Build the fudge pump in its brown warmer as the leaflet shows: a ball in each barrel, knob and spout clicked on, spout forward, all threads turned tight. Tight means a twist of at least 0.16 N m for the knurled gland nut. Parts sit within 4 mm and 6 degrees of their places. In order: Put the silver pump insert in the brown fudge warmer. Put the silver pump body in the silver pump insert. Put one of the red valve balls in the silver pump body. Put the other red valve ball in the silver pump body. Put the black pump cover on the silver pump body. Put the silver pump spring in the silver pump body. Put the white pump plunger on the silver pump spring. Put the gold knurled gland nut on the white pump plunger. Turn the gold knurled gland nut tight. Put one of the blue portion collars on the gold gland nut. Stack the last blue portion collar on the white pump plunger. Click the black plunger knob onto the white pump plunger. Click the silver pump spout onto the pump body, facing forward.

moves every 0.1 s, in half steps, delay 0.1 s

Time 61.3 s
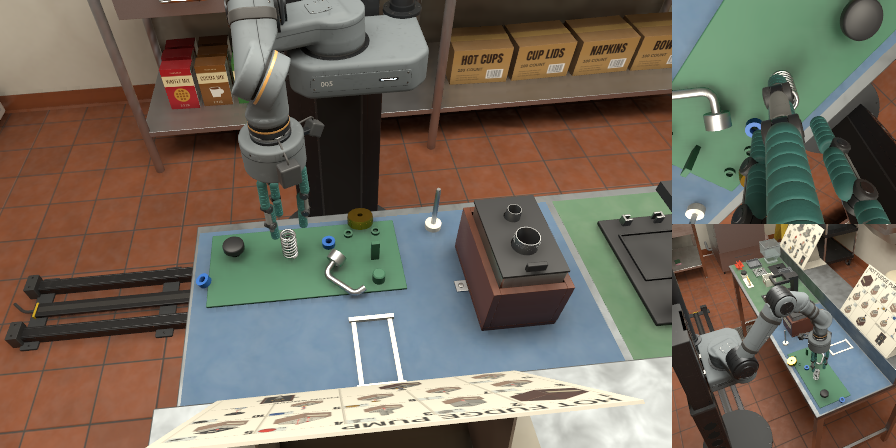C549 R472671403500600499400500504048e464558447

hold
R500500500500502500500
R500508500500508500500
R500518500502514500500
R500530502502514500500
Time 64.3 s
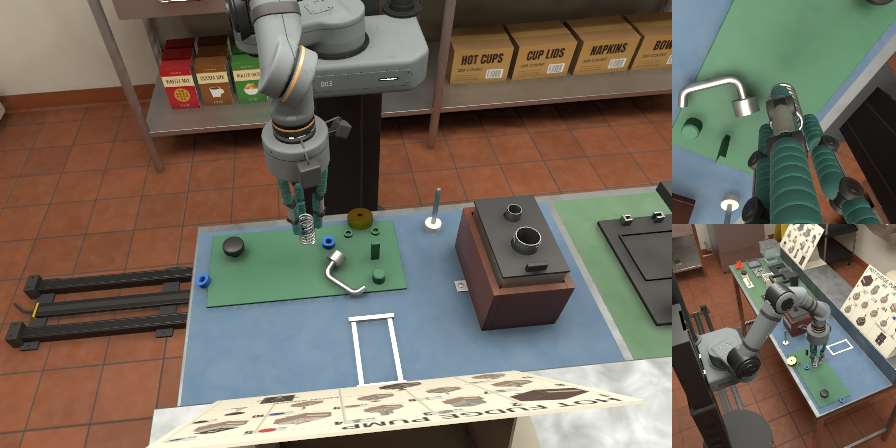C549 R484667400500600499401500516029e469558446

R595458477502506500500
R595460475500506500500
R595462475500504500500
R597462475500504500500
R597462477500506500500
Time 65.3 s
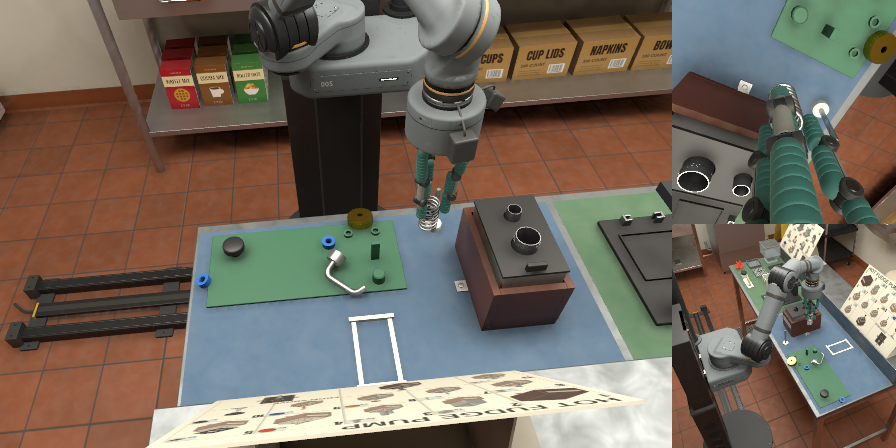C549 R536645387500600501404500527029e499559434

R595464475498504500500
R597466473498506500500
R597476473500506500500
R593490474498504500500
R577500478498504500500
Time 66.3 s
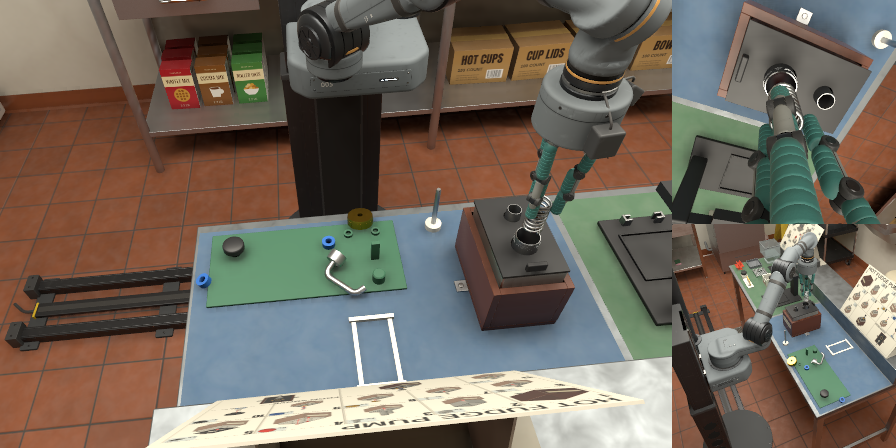C549 R571637379500600500406500534029e532571422

hold
R500508500
R500514502
R500516502
R500516500
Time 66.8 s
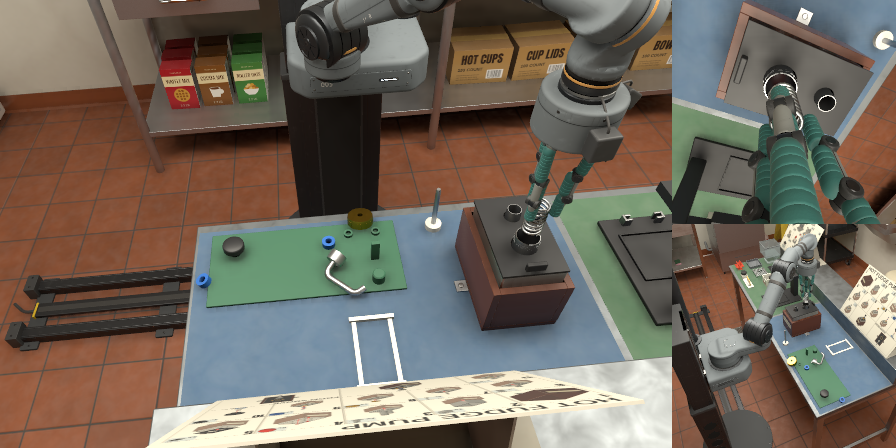C549 R572639379500600500406500534029e532571422

R500520500
R500522500
hold
R500504500
hold
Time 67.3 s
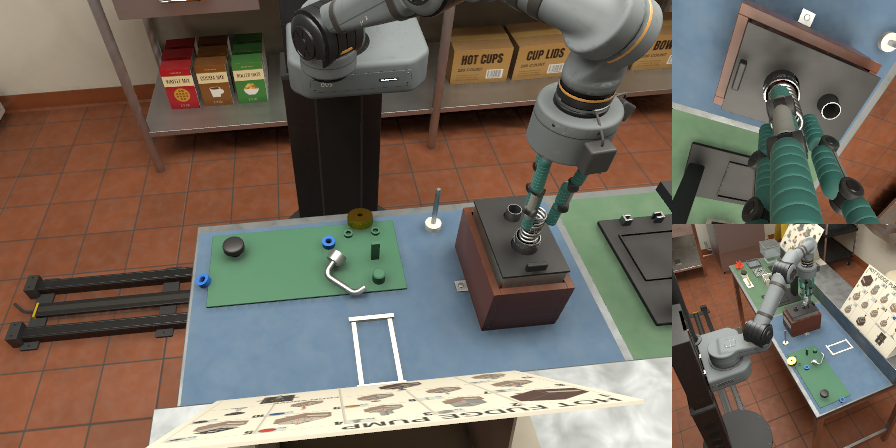C549 R572643379500600500406500534029e531573422

hold
R500522500
R500544500
R500546500
R500532500
R500518500
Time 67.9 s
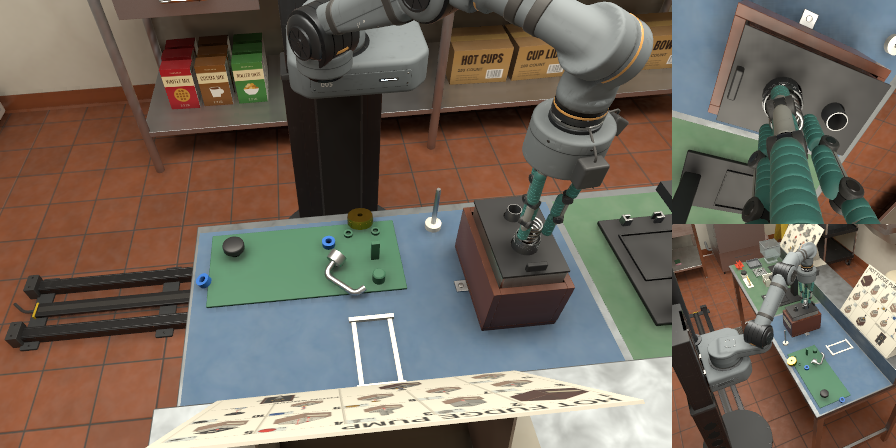C549 R572650379499600500406499534029e531575421

hold
hold
hold
R500500500500500500515
hold
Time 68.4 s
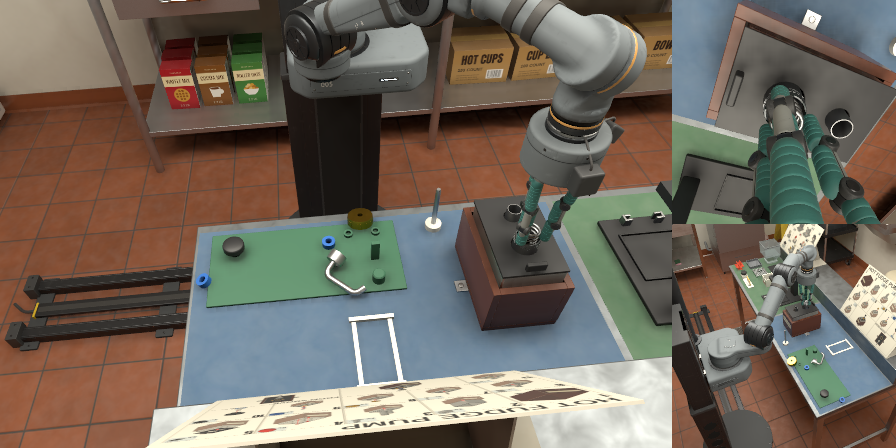C549 R572653379500600500406500534029e531576421

hold
hold
hold
hold
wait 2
R490480516500502500484
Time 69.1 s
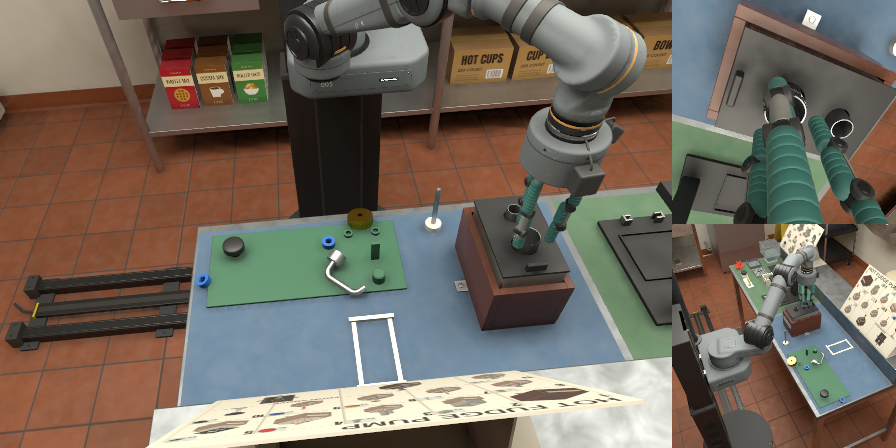C549 R572653379500600500406500534044e531576421

R477462535500506500500e469468527
R460466559500510500500e449464543
R448486577500512500500e436456556
R444502583502512500500e432456562
R446510585502512500500e438462560
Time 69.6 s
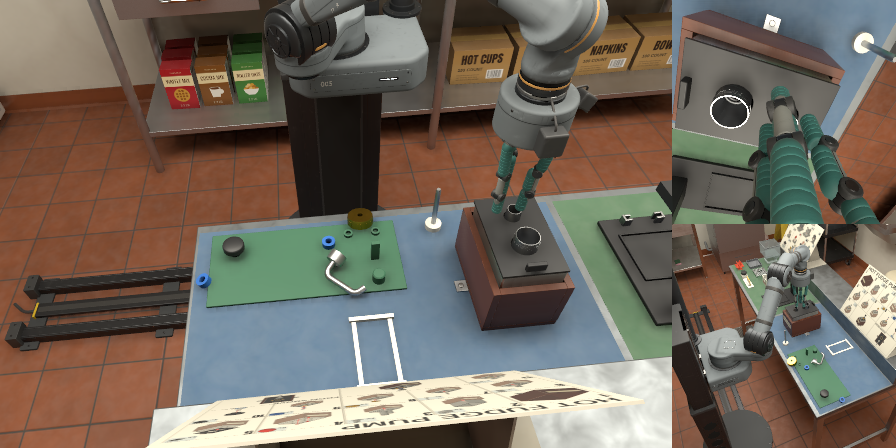C549 R562647393500600499409500541028e520568430

R446520583502512500500e440474558
R448530581502512500500
R450542577502510500500
R456550567502508500500
R469546551502508500500
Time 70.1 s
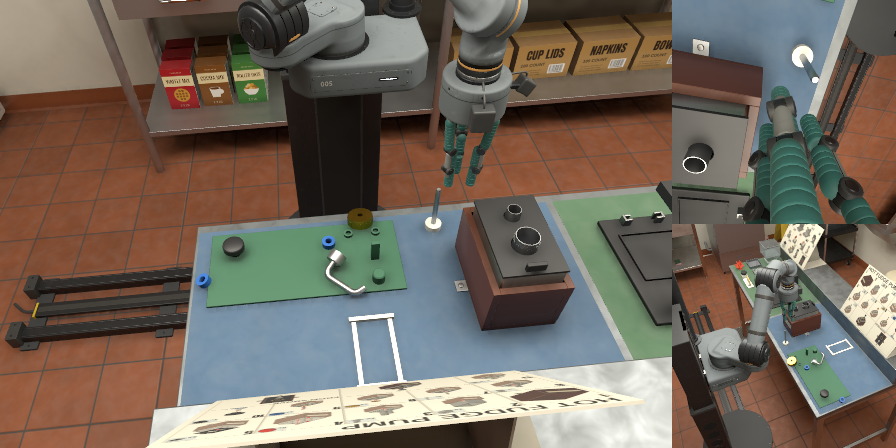C549 R548655414500600499413501550028e504560447

R479534533
R490518516
R496506504
hold
R500500500
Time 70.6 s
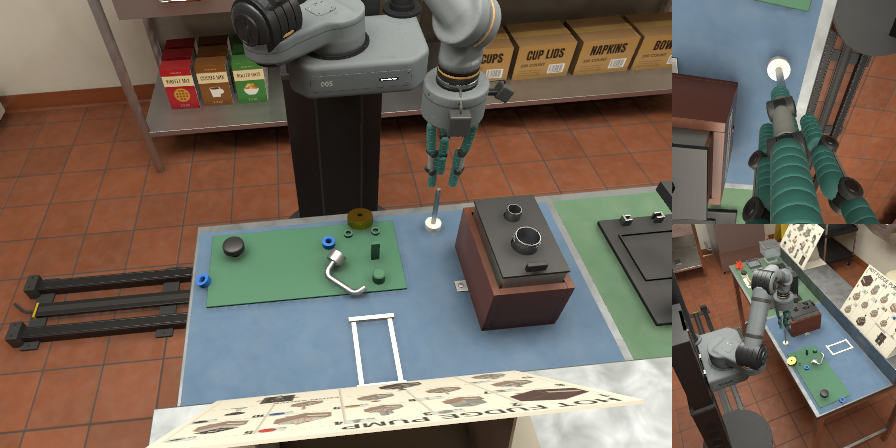C549 R543662420500600499415501552028e501560451

R500504500
R498520500502502500500
R496536500
R496546500
R498546500
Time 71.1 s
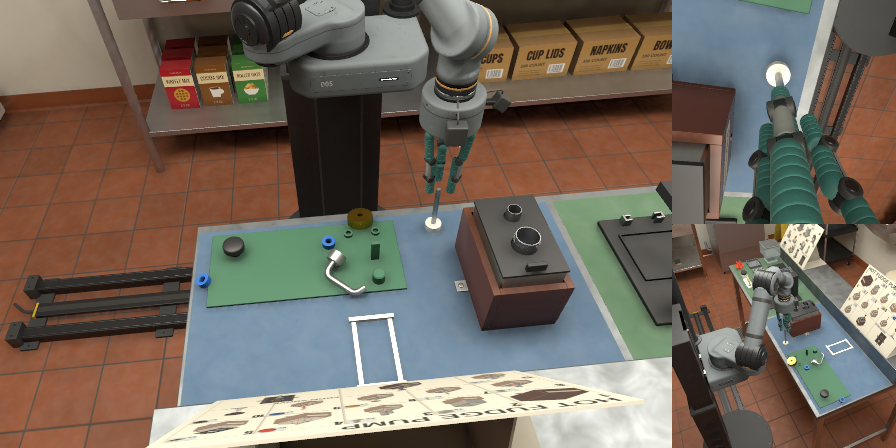C549 R543667420500600501415500553028e502562450

R500540502
R500532500
R500518500
hold
hold
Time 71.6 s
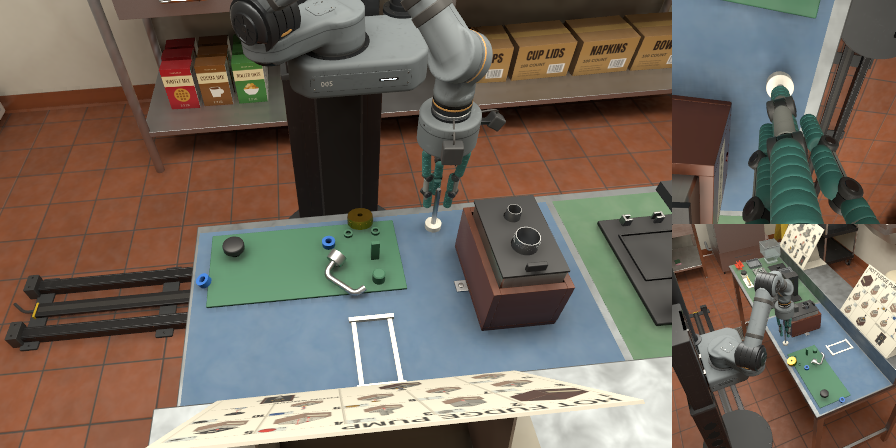C549 R543675420500600501415500553028e505566448

R500500500500500500472
hold
hold
hold
hold
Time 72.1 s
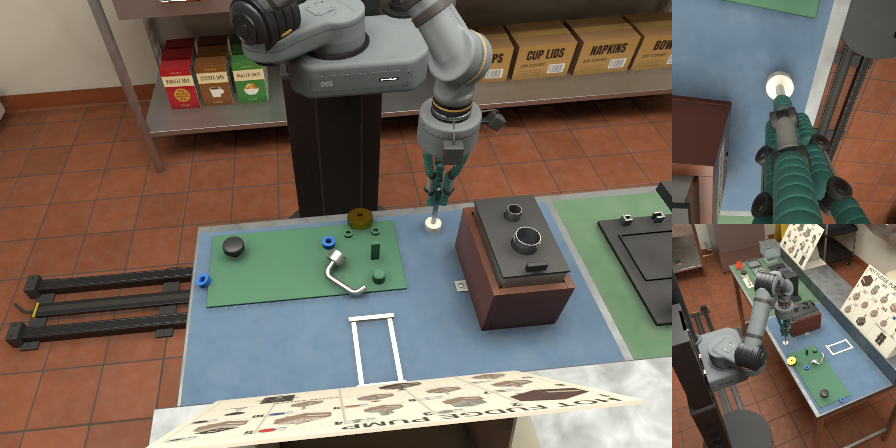C549 R543676420500600501415500553010e505566448

hold
hold
hold
hold
hold
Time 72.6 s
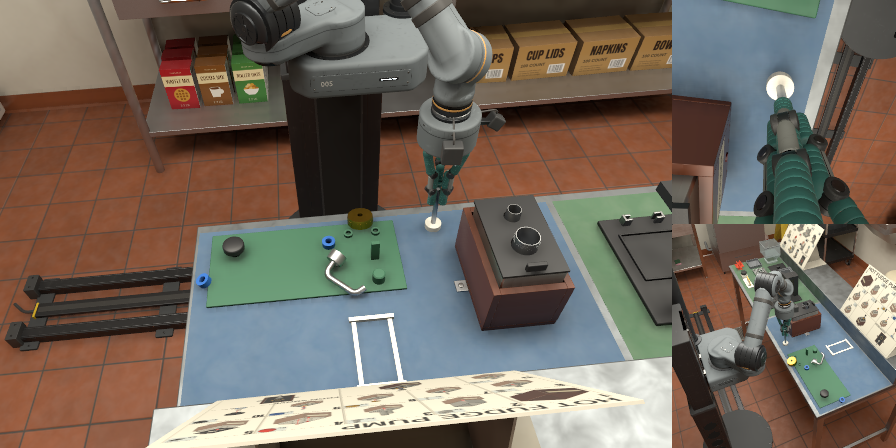C549 R543676420500600501415500553008e505566448

R502470498
R504438494
R508414486
R510404482
R515398478
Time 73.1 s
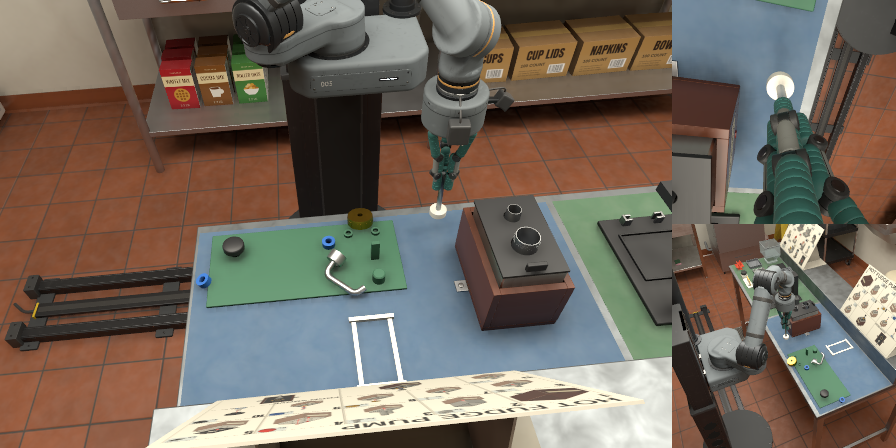C549 R544661418501600500415500553008e502561449

R517400474500498502500
R523406467
R529412455500500502500
R540428441
R548446427
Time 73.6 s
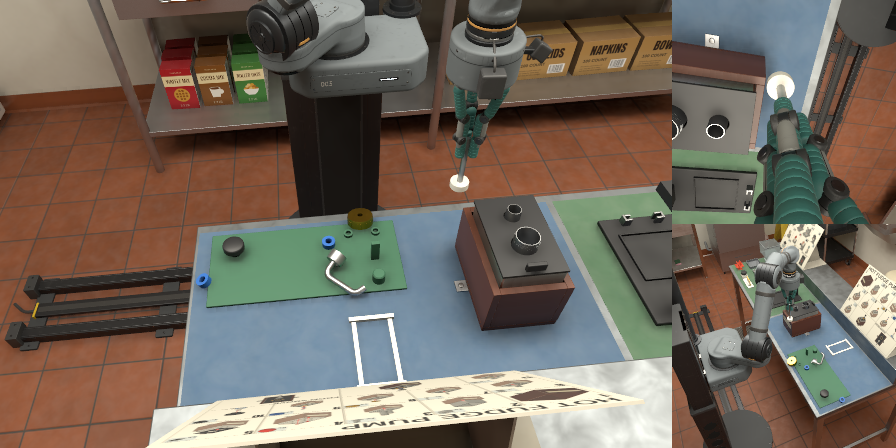C549 R550636409500600501415500553008e503555447

R554466419
R558478414
R558490412
R556498413
R546502431
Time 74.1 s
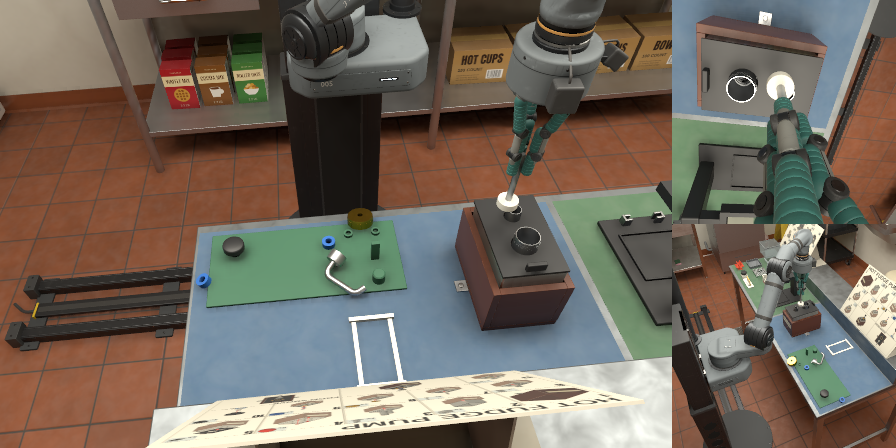C549 R565628387500600502415499553008e523563430

R531504453
R517502474
hold
hold
hold
